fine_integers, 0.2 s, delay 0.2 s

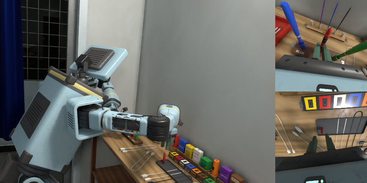R 496 -336 109, 0 1 -100, 3 -100 -1, 28. L 527 34 77, 83 4 -56, 5 -100 -1, 9. Base. Camera -399 -1254 678, 58 79 -21, 82 -57 9
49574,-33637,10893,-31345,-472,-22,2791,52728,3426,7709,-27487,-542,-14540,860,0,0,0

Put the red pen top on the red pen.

49568,-33998,9248,-31356,-1551,15,2791,52770,3466,7606,-27505,-543,-14512,0,1,7,1
